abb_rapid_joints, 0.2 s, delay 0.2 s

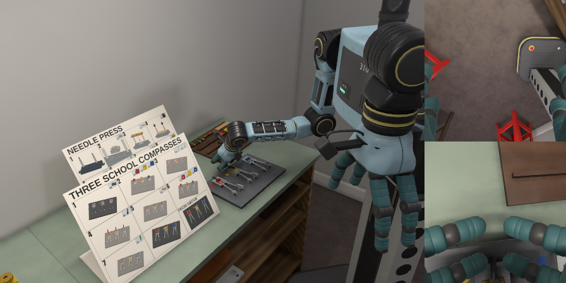R joints -4 2 -2 99 -29 -88 146, 416 -346 39, 13 -51 -85, -82 -53 19, 13, tips 19 -15 109, 19 14 109, -19 14 109, -19 -15 109. L joints 20 120 -6 105 -59 97 -80, 352 448 468, 0 0 -100, 0 -100 0, 112, tips 19 66 131, 19 -66 131, -19 -66 131, -19 66 131. Torso joints 793. Base. Camera 622 794 814, -12 -85 -51, -98 17 -5
T_ROB_R: MoveAbsJ [-3.8,2.5,-2.2,99.1,-28.7,-88.1,145.7], vmax, fine, tool0;
T_ROB_R: g_MoveTo 12.7;
T_ROB_R: Set_thumb [18.6,-14.7,109.2];
T_ROB_R: Set_index [18.6,14.2,109.2];
T_ROB_R: Set_middle [-18.6,14.3,109.2];
T_ROB_R: Set_ring [-18.6,-14.6,109.0];
T_ROB_L: MoveAbsJ [20.0,119.8,-6.2,104.9,-58.6,97.2,-80.1], vmax, fine, tool0;
T_ROB_L: g_MoveTo 111.7;
T_ROB_L: Set_thumb [18.6,66.1,131.1];
T_ROB_L: Set_index [18.6,-66.1,131.0];
T_ROB_L: Set_middle [-18.6,-66.1,131.0];
T_ROB_L: Set_ring [-18.6,66.1,131.0];
Set_torso [793.4];
Set_base [0.0,0.0,0.0];

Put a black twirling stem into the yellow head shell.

T_ROB_R: MoveAbsJ [-1.3,2.5,1.4,96.2,-21.6,-89.4,140.6], vmax, fine, tool0;
T_ROB_R: g_MoveTo 12.4;
T_ROB_R: Set_index [18.6,14.2,109.1];
T_ROB_R: Set_middle [-18.6,14.3,109.1];
T_ROB_R: Set_ring [-18.6,-15.0,108.9];
Set_base [0.0,0.1,0.0];
